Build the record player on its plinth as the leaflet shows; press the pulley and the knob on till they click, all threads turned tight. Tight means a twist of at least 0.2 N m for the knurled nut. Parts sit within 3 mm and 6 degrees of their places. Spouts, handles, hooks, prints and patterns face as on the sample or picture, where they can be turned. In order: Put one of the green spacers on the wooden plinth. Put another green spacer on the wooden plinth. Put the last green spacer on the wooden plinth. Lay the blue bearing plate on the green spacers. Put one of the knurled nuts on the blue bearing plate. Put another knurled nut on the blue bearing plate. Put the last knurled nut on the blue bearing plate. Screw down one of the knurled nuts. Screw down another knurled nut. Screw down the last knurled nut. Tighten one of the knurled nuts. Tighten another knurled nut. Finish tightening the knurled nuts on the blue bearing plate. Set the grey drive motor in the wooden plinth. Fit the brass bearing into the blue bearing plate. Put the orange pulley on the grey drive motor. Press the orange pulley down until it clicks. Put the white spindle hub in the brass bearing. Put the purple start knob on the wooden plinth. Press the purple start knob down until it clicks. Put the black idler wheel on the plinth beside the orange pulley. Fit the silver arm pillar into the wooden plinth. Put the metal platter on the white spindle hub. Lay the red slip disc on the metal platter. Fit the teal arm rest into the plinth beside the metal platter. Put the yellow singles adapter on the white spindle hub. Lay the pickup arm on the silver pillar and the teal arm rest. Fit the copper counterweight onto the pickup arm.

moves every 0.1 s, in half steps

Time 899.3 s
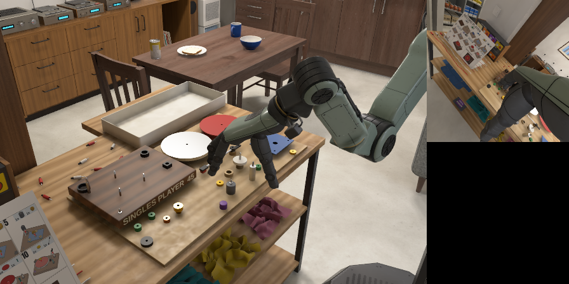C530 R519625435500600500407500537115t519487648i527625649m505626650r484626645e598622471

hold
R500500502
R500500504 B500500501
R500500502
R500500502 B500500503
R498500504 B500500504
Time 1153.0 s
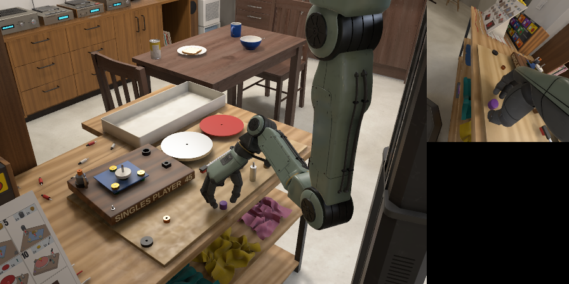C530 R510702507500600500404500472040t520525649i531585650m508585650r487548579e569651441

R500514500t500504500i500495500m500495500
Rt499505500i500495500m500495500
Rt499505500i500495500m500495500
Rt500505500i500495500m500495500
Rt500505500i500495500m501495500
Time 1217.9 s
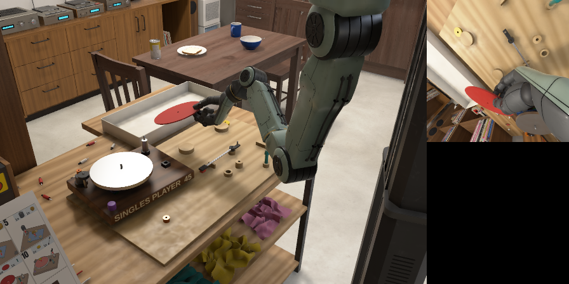C530 R485658581409513539511599494000t520557646i531575649m508576648r487552567e556648479

R442498416500484502500
R442500416500484502500
R444500416500484502500
R444500416500484502500
R444498416500484502500
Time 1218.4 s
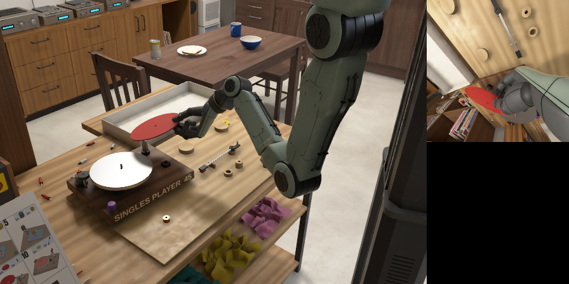C530 R468658556404512526512599496000t520557646i531575649m508576648r487552567e557650468

R444500416500484502500
R444500418500484502500
R444504418500484502500
R446514420500484502500
R449524424500484500500
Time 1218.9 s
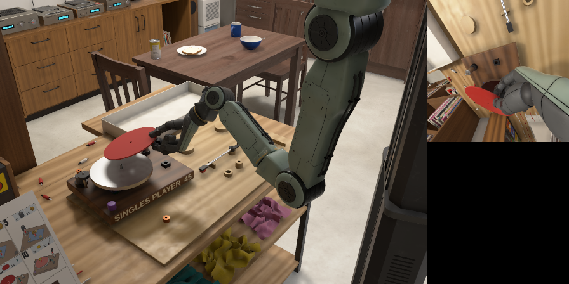C530 R453659533401512512511599497000t520557646i531575649m508576648r487552567e557651461

R464534447499490492500
R478538472497494482500
R487530489498496476500
R494518500498498472500
R498510502496500470500
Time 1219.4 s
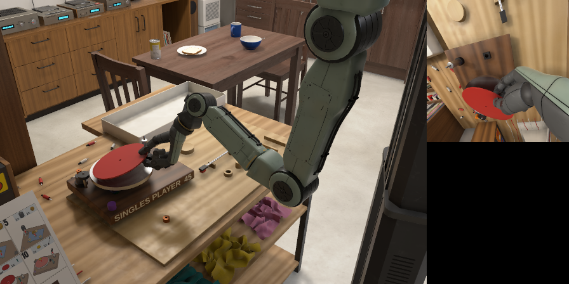C530 R447668524405529506529596497000t520558646i531575649m508576648r487552567e552650463

R498506500496500472500
R498506500498498474500
R496506502500498476500t502516493i498490497m500493498
R498502502499500486500
hold
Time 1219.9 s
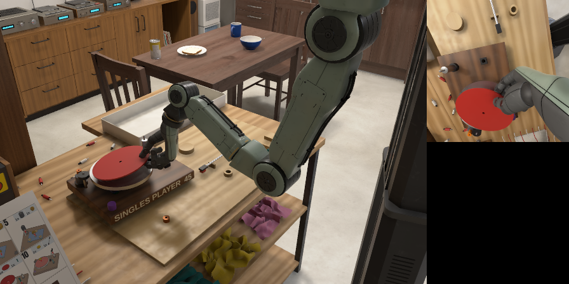C530 R446671524413549505549587495000t520559645i530576649m508577649r487552567e543648469

hold
R500502498500500498500
R500508498500500494500i499489496m500491496
R500510498499500492500
R500508500499500492500
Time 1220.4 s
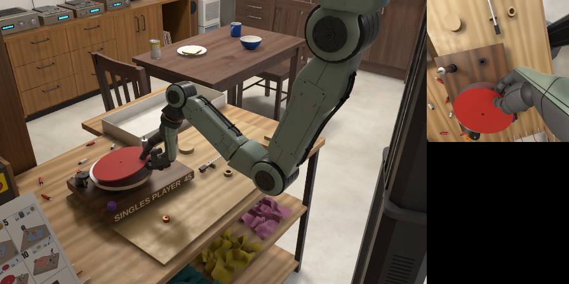C530 R447672524415553504553585495000t520559645i531576649m508577649r487552567e542648470

R500508500501500492500
R500508500501500490500
R500510500499500490500
R500510500499500492500
R500506500
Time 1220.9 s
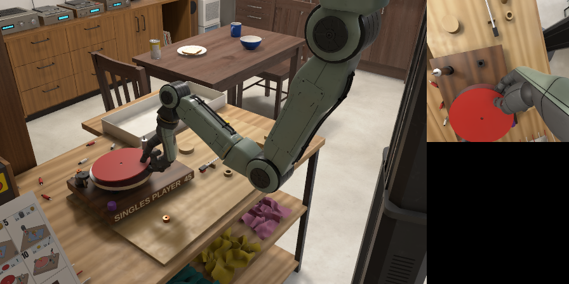C530 R447675524419559504559581495000t520559645i531576649m509577649r487552567e539646471

hold
R500500500500500498500
hold
R500502500t501511495i498491497m499493497
Rt500504498i499497499m500498499
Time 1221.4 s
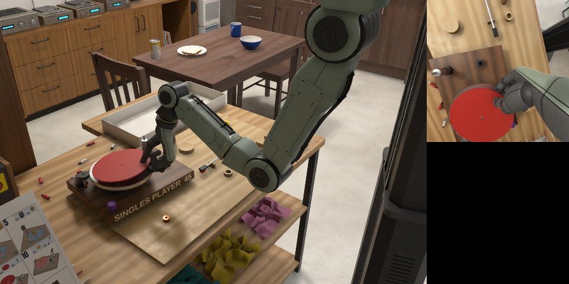C530 R447675524420560504560580495000t520559645i531576649m508577649r487552567e538646471

R500502500t500499500i501500500m500501500
R502504500i501500500
R504506500t500499500i500501500m500501500
R508506499t500499500m500501500
R514504499502500500500t500497500i500502499m500504499
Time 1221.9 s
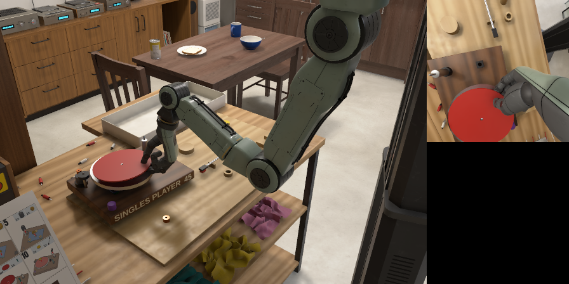C530 R448676524420560504560580495003t520557645i531579650m508578650r487552567e539647471

R518502497t500487502i500507500m500508500r500498503
R522500498t499475502i500512500m500514500r500497507
R520500497t499476502i500509501m500515501r500497508
R518498499t499485501i500508500m500512500r500498507
R520494499i500502501m500501501r500499505
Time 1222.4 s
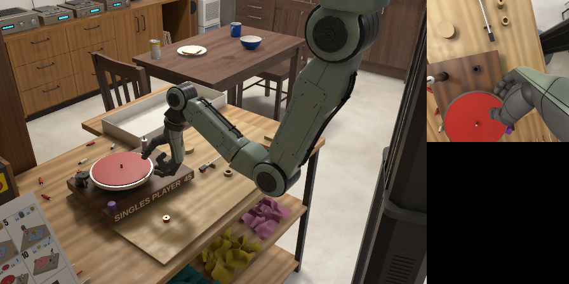C530 R453676523420560505560580495043t519531648i531590650m508595649r487548576e543648469

R522490500i500498500m500495501
R514490499502500500500i500496500m500493500r500500502
Ri500496500m500495500
Ri500497500m500496500
Ri500497500m500497500
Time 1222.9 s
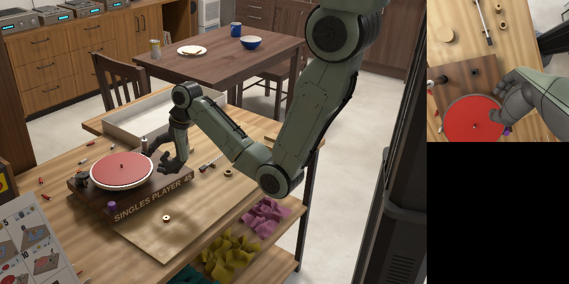C530 R456674523420560505560580496039t519529648i531587650m508588650r487548579e545649468

R502500502500498500500t501499501m500499500
R518502507506488500500t501499500
R537504517512474501500t501504499i499497499m500497499r500500499
R552504526516464501500t499500500i500499500m500498500r500500501
R562504532520456501500t500499500m500498500r500500501
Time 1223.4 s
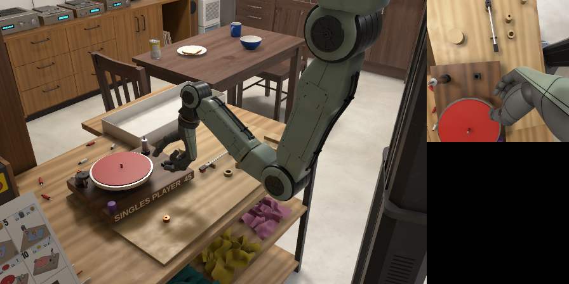C530 R463675526420559495559580513034t520530648i530583650m508585649r487548579e550650466

R566506535524454502500
R564506533524454502500
R562504530524454500500
R560504530524456498500
R558504530522458498500
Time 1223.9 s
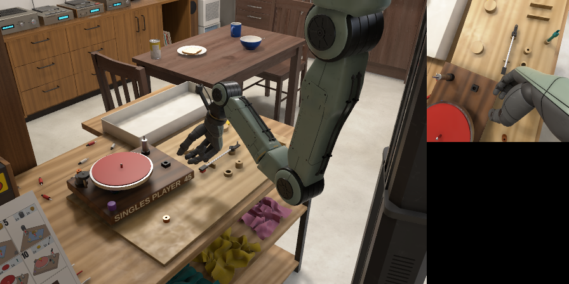C530 R481677535426562474543573553036t520528648i531584650m508584650r487548580e557651463

R558504528522458498500
R556504526524458498500
R554504526524460496500
R552502526522462496500
R552502526522462496500
